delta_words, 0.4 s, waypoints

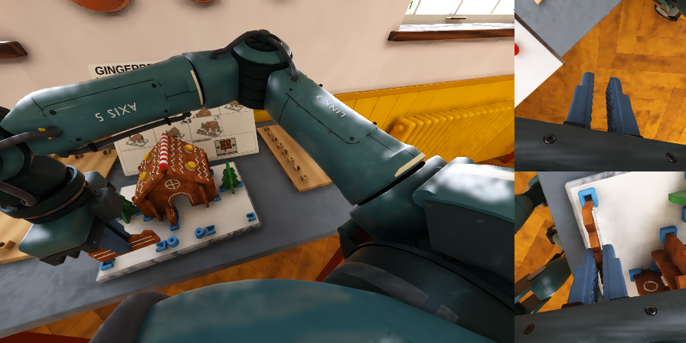R -235 294 135, 7 100 2, -35 0 94, 7. L -500 72 -22, -1 100 0, 79 0 -61, 15. Base. Head -32 43. Camera 364, 0 68 73, 100 0 0

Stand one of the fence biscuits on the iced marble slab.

R down 4 tipaway 0 open 1 L right 0 B500500500
